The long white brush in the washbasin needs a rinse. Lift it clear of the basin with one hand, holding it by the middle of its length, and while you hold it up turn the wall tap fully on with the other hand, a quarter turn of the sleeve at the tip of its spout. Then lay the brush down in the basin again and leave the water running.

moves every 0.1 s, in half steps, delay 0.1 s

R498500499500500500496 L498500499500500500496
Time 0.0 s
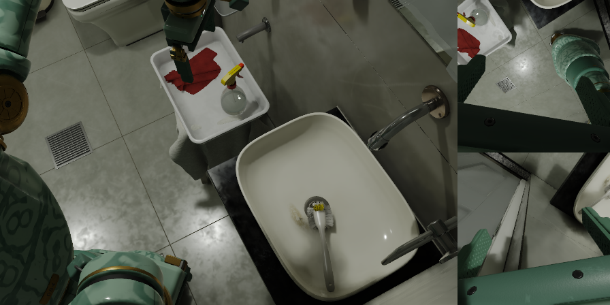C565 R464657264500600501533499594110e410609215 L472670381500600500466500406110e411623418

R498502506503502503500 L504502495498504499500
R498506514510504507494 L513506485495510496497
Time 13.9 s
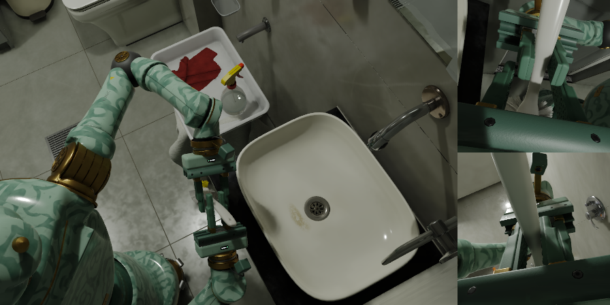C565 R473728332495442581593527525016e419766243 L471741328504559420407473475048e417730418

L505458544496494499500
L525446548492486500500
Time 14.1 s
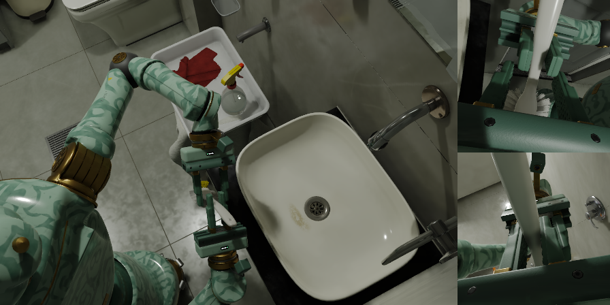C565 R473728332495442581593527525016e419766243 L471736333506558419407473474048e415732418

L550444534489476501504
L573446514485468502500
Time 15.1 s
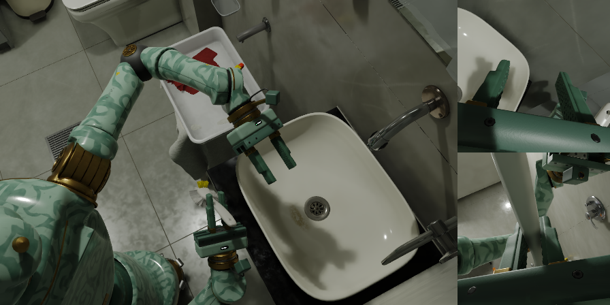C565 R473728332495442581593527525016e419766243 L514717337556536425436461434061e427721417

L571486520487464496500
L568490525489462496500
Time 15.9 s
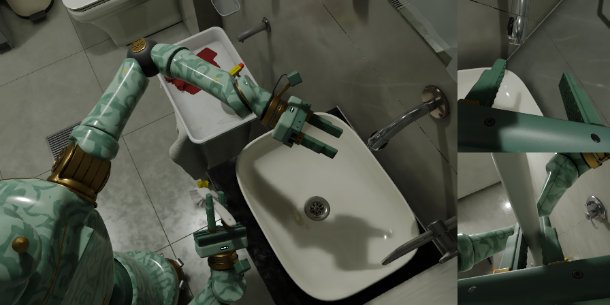C565 R473728332495442581593527525016e419766243 L542712353590520460473453416070e434714415

L535488521498484493500
L516494509
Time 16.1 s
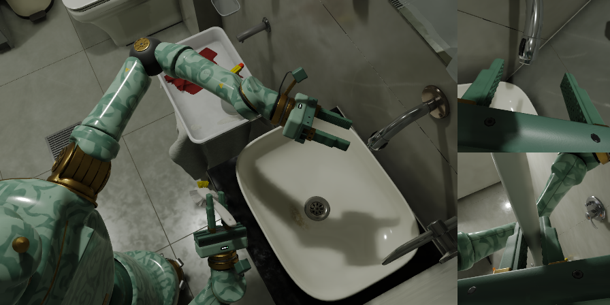C565 R473728332495442581593527525016e419766243 L547711356592517466477453415070e436712414

L503500503501498498500
L498500499
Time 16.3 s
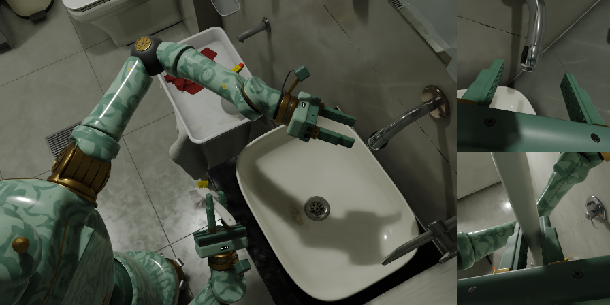C565 R473728332495442581593527525016e419766243 L547711356593516466477453415070e436711414

hold
hold
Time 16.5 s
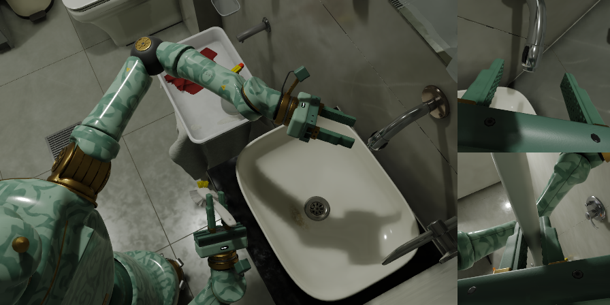C565 R473728332495442581593527525016e419766243 L547711356593516466477453415070e436711414

hold
hold
L498496499
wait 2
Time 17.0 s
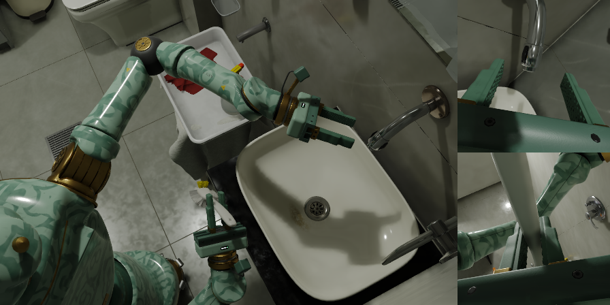C565 R473728332495442581593527525016e419766243 L547711356593516466477453415070e436711414

hold
L513502491496506499497
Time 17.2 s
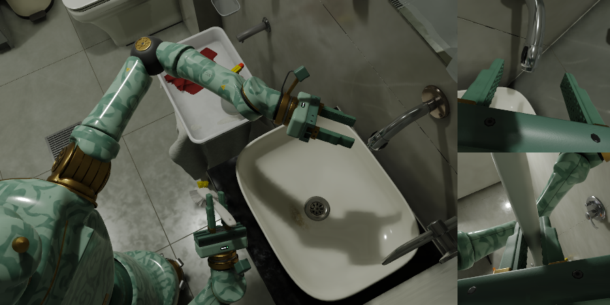C565 R473728332495442581593527525016e419766243 L547711356593516466477453415070e436711414

L530504484491512495493
L546506479487516494500
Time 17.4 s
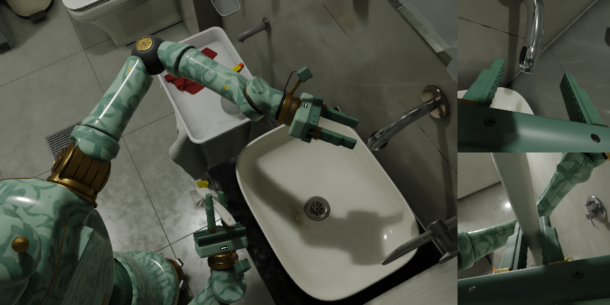C565 R473728332495442581593527525016e419766243 L550711354591513462473451417063e438709412

L553506477483520493496
L549506477486520491500
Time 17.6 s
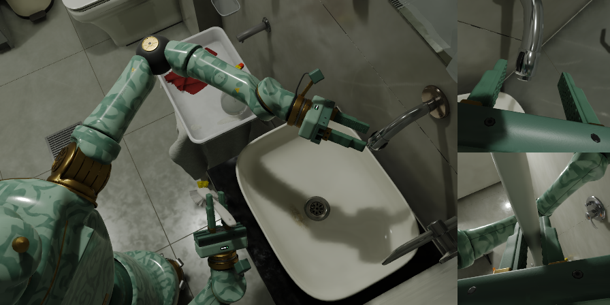C565 R473728332495442581593527525016e419766243 L556712352589509455466447423059e443706409

L539506481489516495496
L527504487491512495500
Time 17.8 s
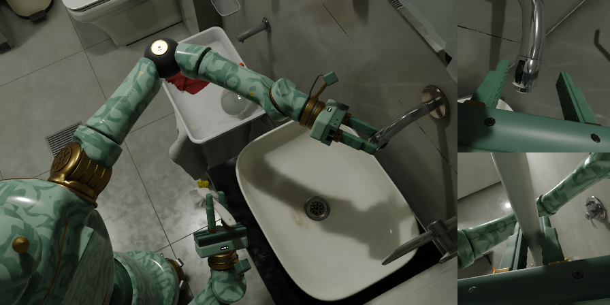C565 R473728332495442581593527525016e419766243 L561713350586505449460444427055e448706406

L518500491493508496500
L509500497
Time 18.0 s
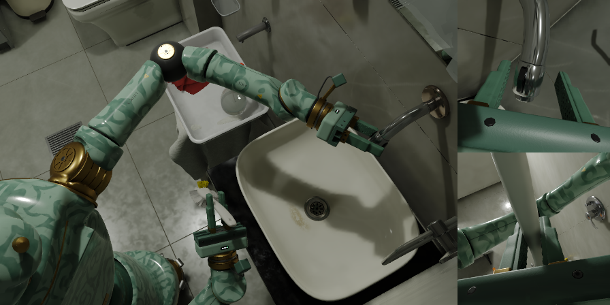C565 R473728332495442581593527525016e419766243 L563714348584502446456443430055e450707405

hold
hold
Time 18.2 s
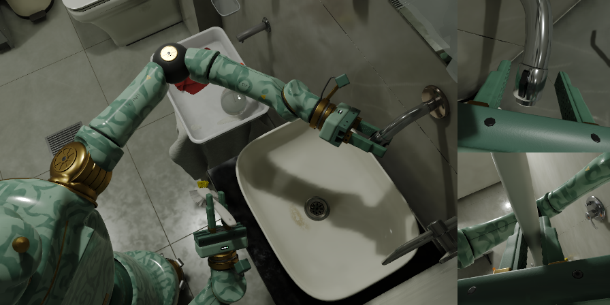C565 R473728332495442581593527525016e419766243 L564714348584502445456443431055e450707404

L497498501500500500460
L498498499500500500460
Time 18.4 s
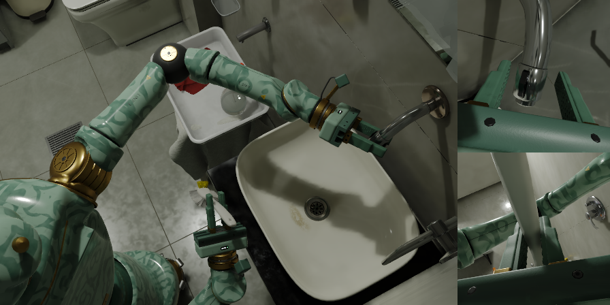C565 R473728332495442581593527525016e419766243 L564714348584502446456443431051e450707404

L499498497500500500464
hold
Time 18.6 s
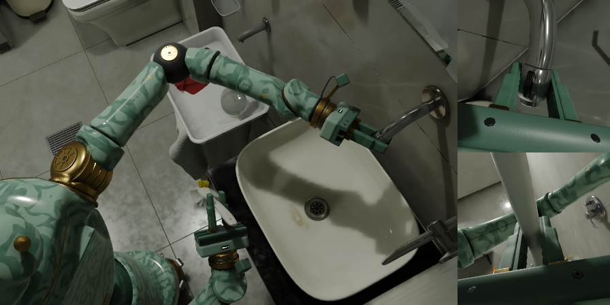C565 R473728332495442581593527525016e419766243 L564714349584502446456443430030e450707405

L495494494
hold
hold
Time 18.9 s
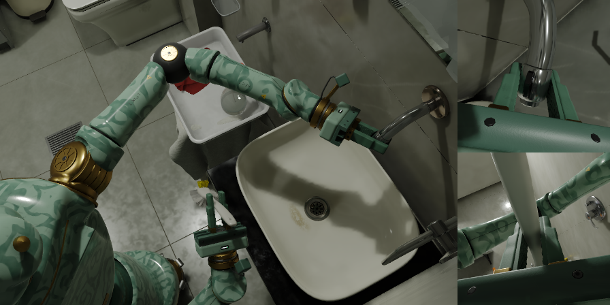C565 R473728332495442581593527525016e419766243 L564714349584502446456443430030e450707404

hold
L495494494502498501500
L497496497505492504500
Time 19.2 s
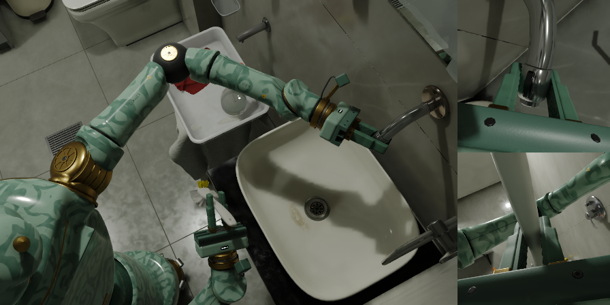C565 R473728332495442581593527525016e419766243 L564714349584502446457443430030e450707405

L499496497511484505500
L500498500516476509500
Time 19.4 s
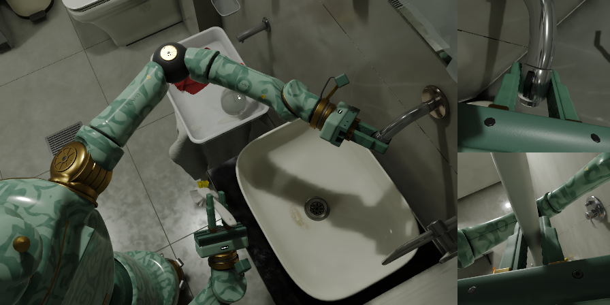C565 R473728332495442581593527525016e419766243 L564714349586505450461445426030e450707405

L499500502520474510500
L501500504520472510500
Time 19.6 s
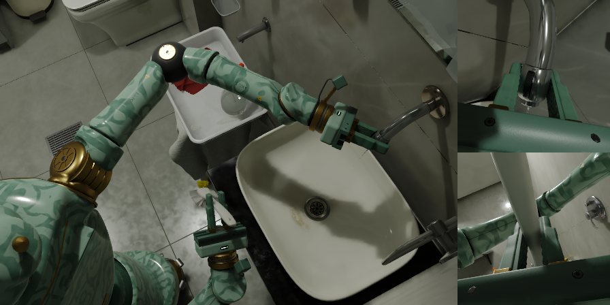C565 R473728332495442581593527525016e419766243 L564715350590510457468448421030e450706405

L500500506520472510500
L500502508520472510500
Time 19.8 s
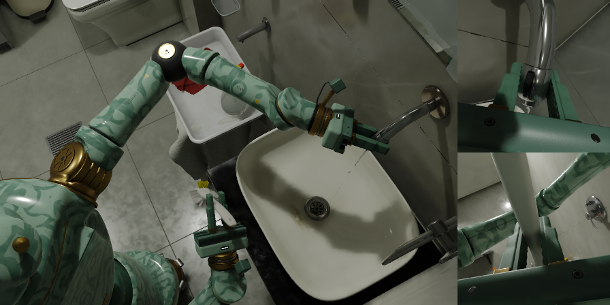C565 R473728332495442581593527525016e419766243 L565715351594518471481455413030e451704403

L501502509520472510500
L501502511520472510500
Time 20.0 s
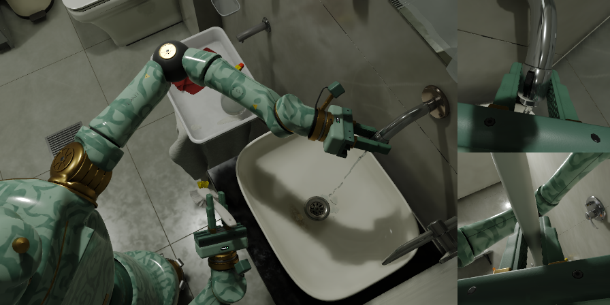C565 R473728332495442581593527525016e419766243 L565715351595522479489460409030e452703403

L498502512520472510500
L498502514520470510500
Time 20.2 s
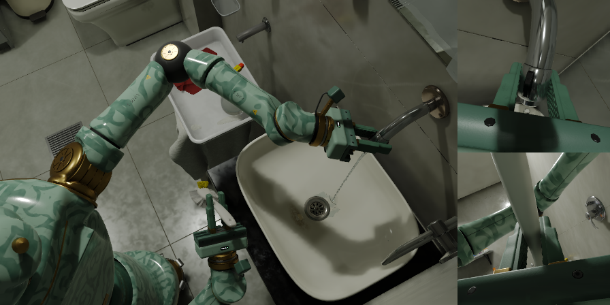C565 R473728332495441581593527525016e419766243 L565715352596528494503469405030e455700399

L498502514522470511500
R497498501 L497502516522470511500
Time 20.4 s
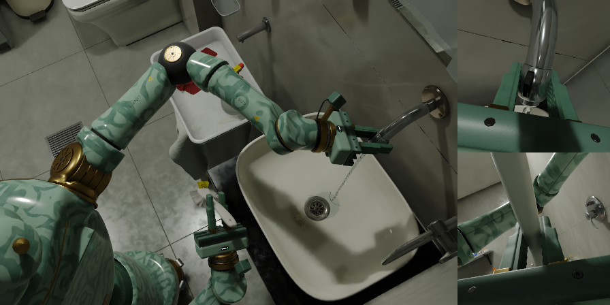C565 R473728332495441581593527525016e419766243 L565716352595531504512475404030e457698397

L497502518520470510500
L497502518520470510500
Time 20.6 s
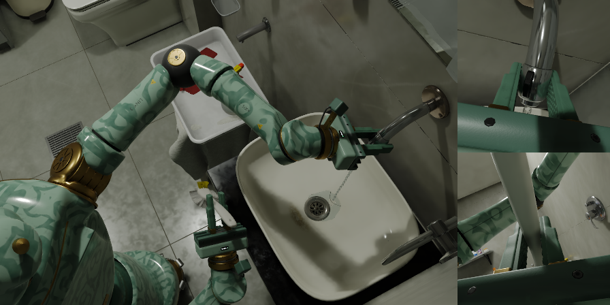C565 R473728332495441581593527525016e419766243 L564716353593534516523483404030e460695393

L494502519522470511500
L494502519522468511500
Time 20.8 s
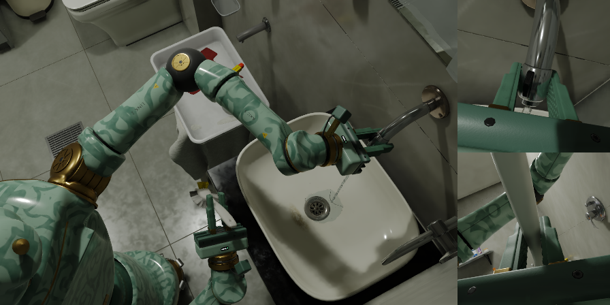C565 R473728332495441581593527525016e419766243 L564716354588536532536494407030e464691385

L494502519522470511500
L492502520520470510500
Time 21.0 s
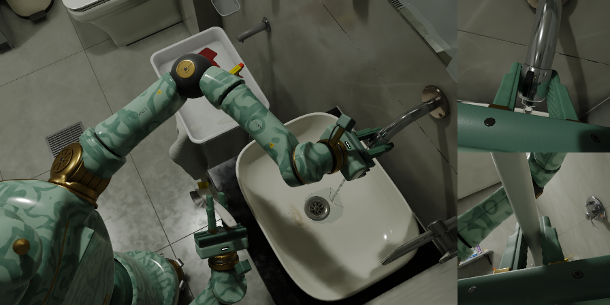C565 R473728332495441581593527525016e419766243 L564716355582536544546503411030e467689379

L492500520520470510500
L490500520522470511500
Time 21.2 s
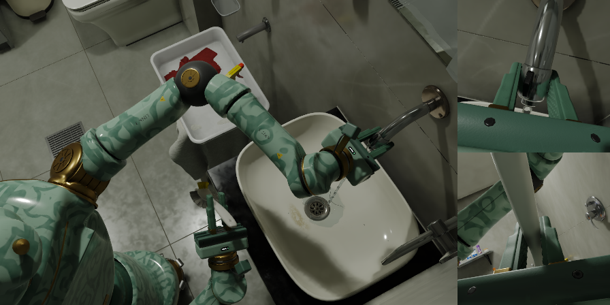C565 R473728332495441581593527525016e419766243 L564716355576535555555511417030e470688373

L490498518520472508500
L491498516517476507500
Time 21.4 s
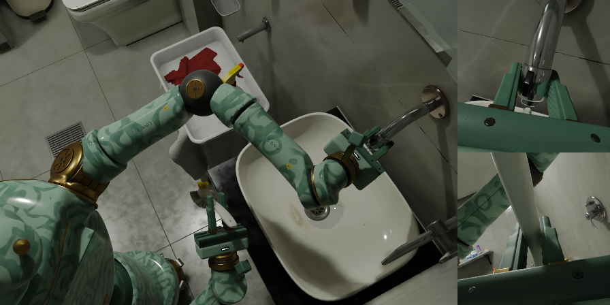C565 R473728332495441581593527525016e419766243 L563716356568533565563520425030e472688367

L491498516513480506500
L491498514509484505500
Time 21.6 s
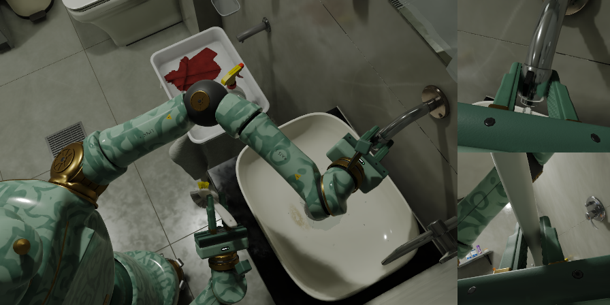C565 R473728332495441581593527525016e419766243 L563715356562531572568526431030e474688362

L492498512507486504500
L495496511508488502500
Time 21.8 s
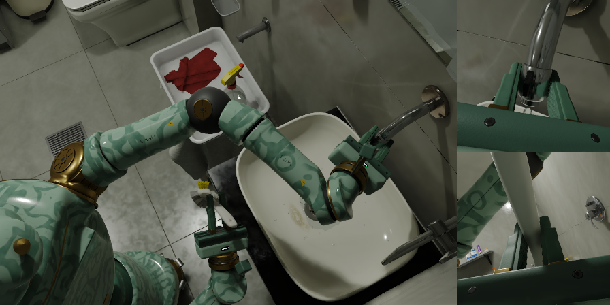C565 R473728332495441581593527525016e419766243 L563715357558530576570529435030e474688359

hold
L495496511504494501500
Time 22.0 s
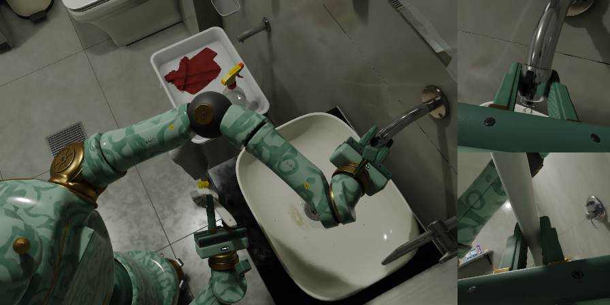C565 R473728332495442581593527525016e419766243 L562715357557529577571530437030e475689358

R497498503
hold
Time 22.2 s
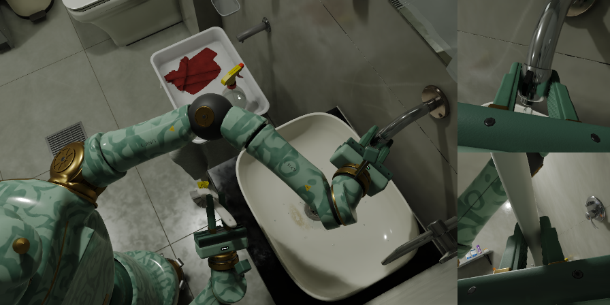C565 R473728332495442581593527525016e419766243 L562715357556528578571531437030e475689358

hold
L497498501500500500500
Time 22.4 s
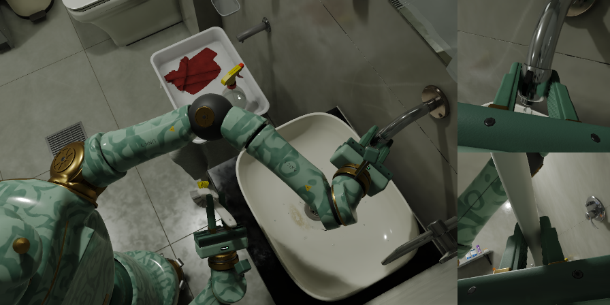C565 R473728332495442581593527525016e419766243 L562715357556528578572531437030e475689358

R497500501
hold
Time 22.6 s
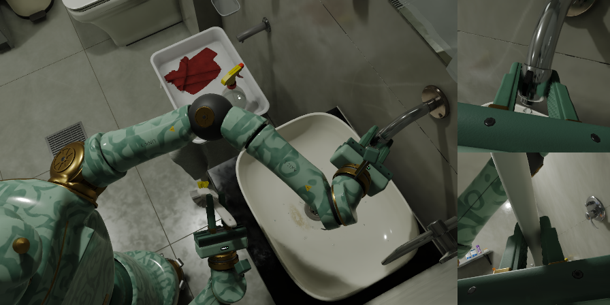C565 R473728332495442581593527525016e419766243 L562715357556528578571531437030e475689358

L497498503
L497498501
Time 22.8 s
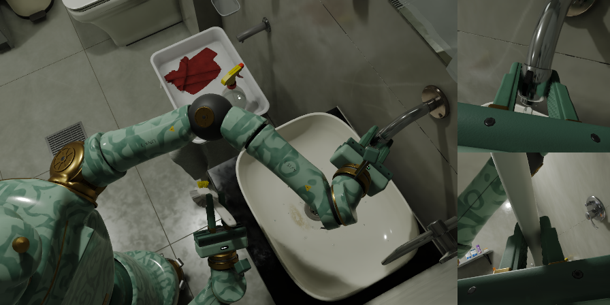C565 R473728332495442581593527525016e419766243 L562715357556528578572531437030e475689358

R497498501
L498498499
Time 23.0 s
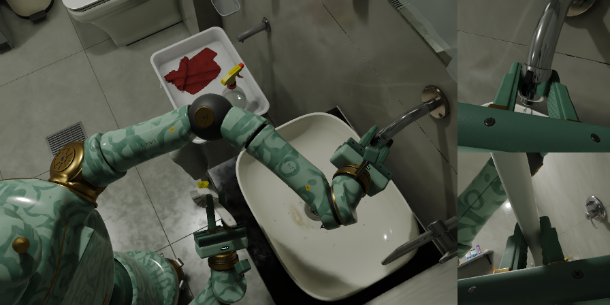C565 R473728332495442581593527525016e419766243 L562715357556528578572531437030e475689358

hold
hold
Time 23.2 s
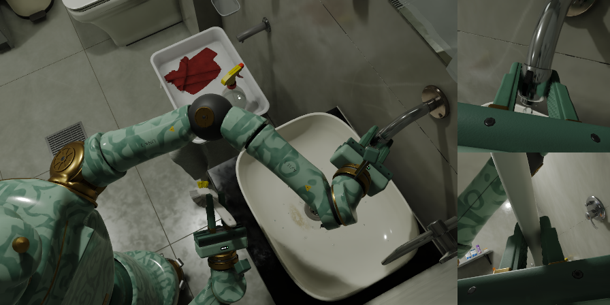C565 R473728332495442581593527525016e419766243 L562715357556528578572531437030e475689357

L498498499500500500535
hold
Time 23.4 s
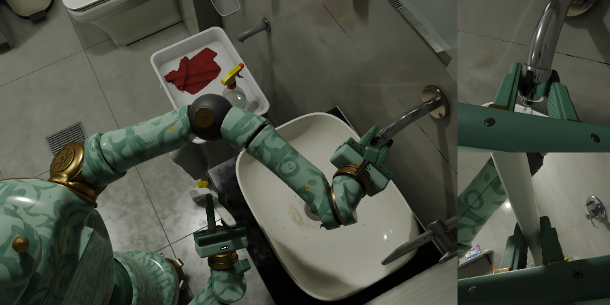C565 R473728332495442581593527525016e419766243 L562715357556528578572531437032e475689357

hold
hold
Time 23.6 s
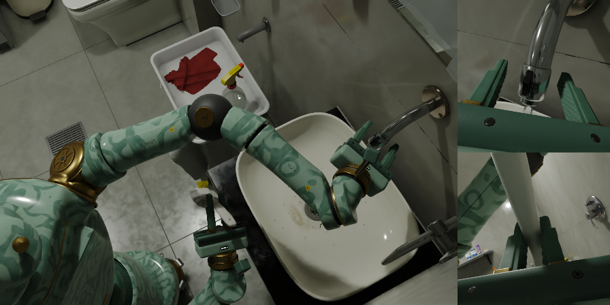C565 R473728332495442581593527525016e419766243 L562715356556528578571531437065e475689357

L496498501498502499500
L492496500495504496500
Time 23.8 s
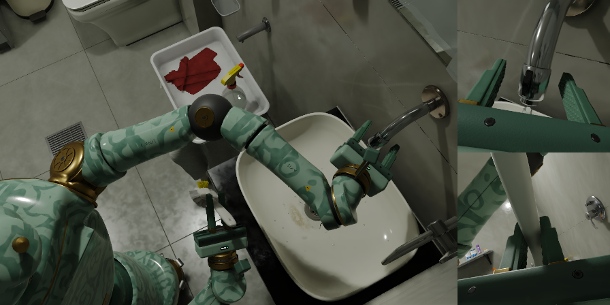C565 R473728332495442581593527525016e419766243 L562715356556528578571531437065e475689358

L489492495489512495500
L486490483484522491497
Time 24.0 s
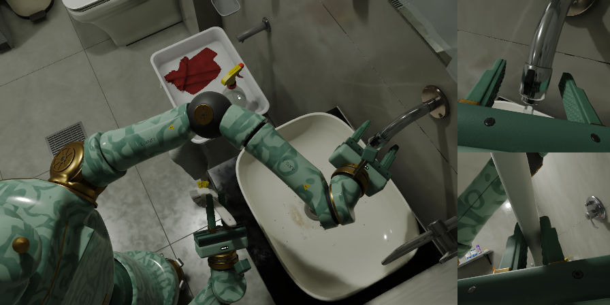C565 R473728332495442581593527525016e419766243 L562715356558530576570528435065e474687361

R498498499 L484490476480528490500
L485490474478530489500
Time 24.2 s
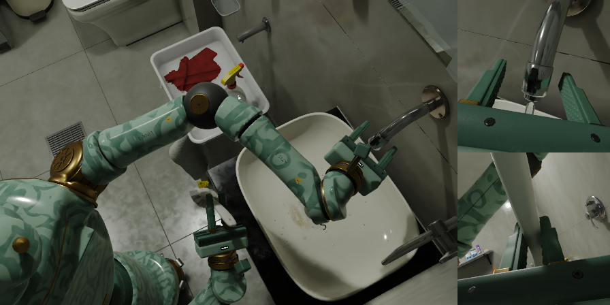C565 R473728332495442581593527525016e419766243 L560714354566532567564521426062e471686368

L478486470480530492500
L463480465485530500500
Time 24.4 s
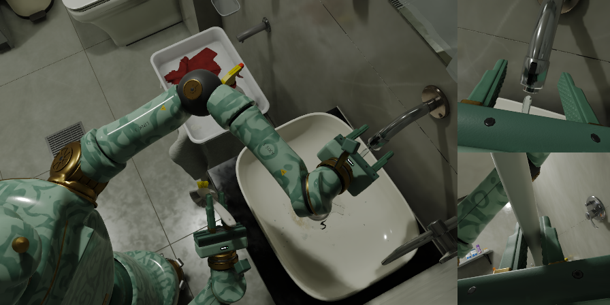C565 R473728332495442581593527525016e419766243 L558713351575535557556512418062e468685374

L445476462491532508497
L433476465494534513500e464496556
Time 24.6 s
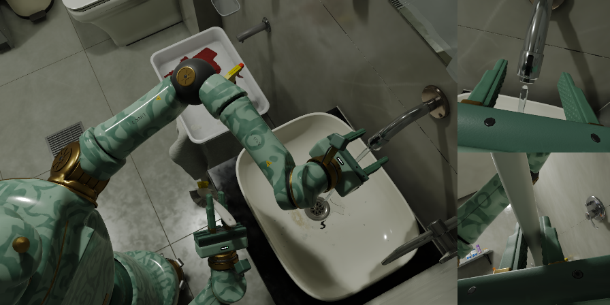C565 R473728332495442581593527525016e419766243 L554711347581538546546509412059e464684380

L430478470495534515500e463506558
L430480476495534515500
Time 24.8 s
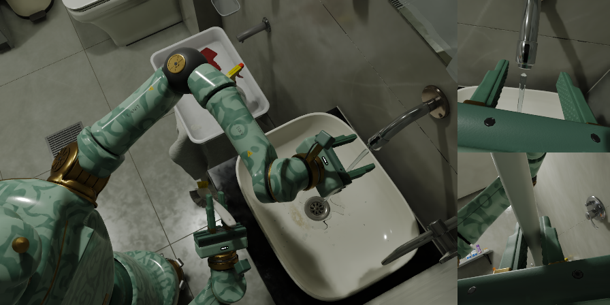C565 R473728332495442581593527525016e419766243 L546708343584543534533508406059e460684387

L431484481495534515500
L430486483495534515500
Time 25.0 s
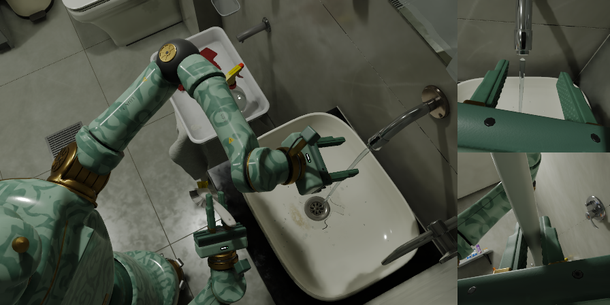C565 R473728332495442581593527525016e419766243 L539706340585548522520508402059e456685393

L429488484495534515496
L429492486495534517500
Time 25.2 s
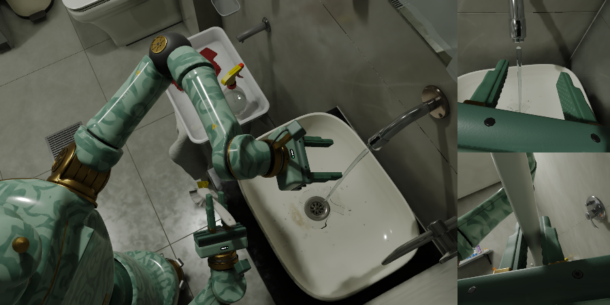C565 R473728332495442581593527525016e419766243 L531705338585552510507507401059e451687398

L430494489495536517495
L432496489493536515500
